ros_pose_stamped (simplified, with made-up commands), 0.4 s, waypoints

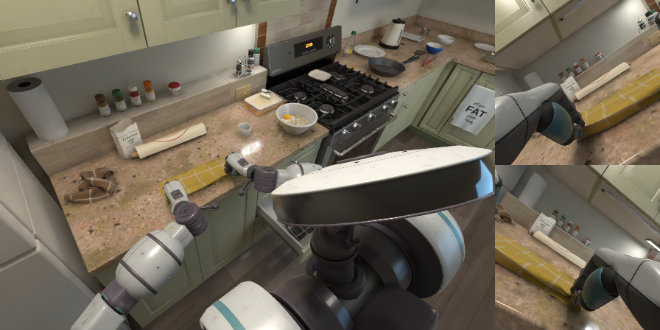R 702 -190 953, 53 -1 -85, 85 -1 53, 0, tips 21 45 154, 30 62 155, 6 60 153. L 706 76 955, 53 0 -85, -85 0 -53, 0, tips 22 -48 154, 31 -65 155, 6 -62 154. Base. Camera 34 264 1796, 54 -45 -71, -61 -79 4
right_pose: {position: {x: 0.7025, y: -0.1899, z: 0.9532}, orientation: {x: 0.683, y: 0.677, z: 0.190, w: 0.198}}
right_gripper: {position: 0.0000}
right_thumb: {thumb_x: 0.0207, thumb_y: 0.0451, thumb_z: 0.1544}
right_index: {index_x: 0.0296, index_y: 0.0618, index_z: 0.1546}
right_middle: {middle_x: 0.0064, middle_y: 0.0599, middle_z: 0.1530}
left_pose: {position: {x: 0.7059, y: 0.0761, z: 0.9550}, orientation: {x: -0.678, y: 0.681, z: -0.196, w: 0.195}}
left_gripper: {position: 0.0000}
left_thumb: {thumb_x: 0.0220, thumb_y: -0.0484, thumb_z: 0.1536}
left_index: {index_x: 0.0308, index_y: -0.0652, index_z: 0.1554}
left_middle: {middle_x: 0.0062, middle_y: -0.0616, middle_z: 0.1542}
base: {forward: 0.0000, left: 0.0000, turn_left: 0.000}

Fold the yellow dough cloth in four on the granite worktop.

right_pose: {position: {x: 0.6961, y: -0.1903, z: 0.9515}, orientation: {x: 0.674, y: 0.668, z: 0.219, w: 0.228}}
right_thumb: {thumb_x: 0.0260, thumb_y: 0.0851, thumb_z: 0.1365}
right_index: {index_x: 0.0283, index_y: 0.0371, index_z: 0.1431}
right_middle: {middle_x: 0.0069, middle_y: 0.0512, middle_z: 0.1479}
left_pose: {position: {x: 0.7000, y: 0.0772, z: 0.9535}, orientation: {x: -0.667, y: 0.672, z: -0.228, w: 0.225}}
left_thumb: {thumb_x: 0.0263, thumb_y: -0.0847, thumb_z: 0.1371}
left_index: {index_x: 0.0287, index_y: -0.0400, index_z: 0.1439}
left_middle: {middle_x: 0.0067, middle_y: -0.0503, middle_z: 0.1486}
base: {forward: 0.0000, left: -0.0002, turn_left: 0.000}
